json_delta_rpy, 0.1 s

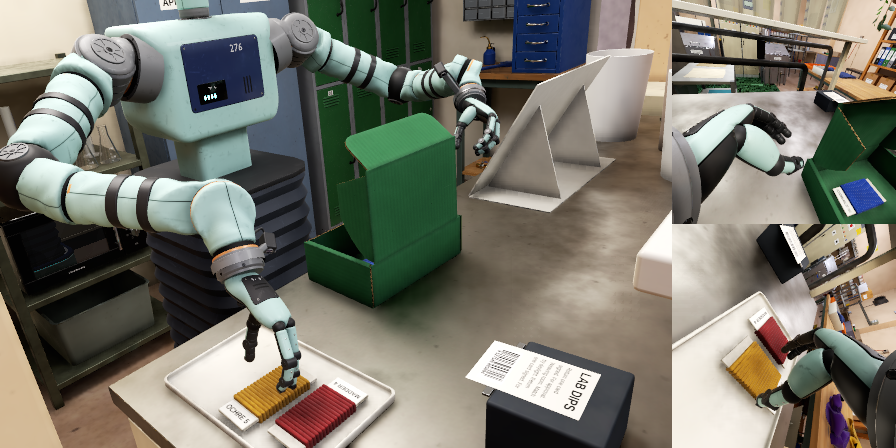R 564 -354 51, -2 -24 -97, 100 -6 0, 66, tips 13 1 105, 18 80 106, 3 79 105. L 519 201 181, -1 -79 -62, -100 -1 2, 30, tips 13 -18 105, 18 -61 105, 4 -60 105. Base. Camera 1008 -653 456, -65 65 -39, 73 68 -9

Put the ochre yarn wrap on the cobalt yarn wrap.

{"right": {"position": {"x": -0.1, "y": 0.2, "z": -5.7}, "grip": 0.74}, "left": {"position": {"x": 0.3, "y": 0.0, "z": -0.1}, "grip": 0.38}}
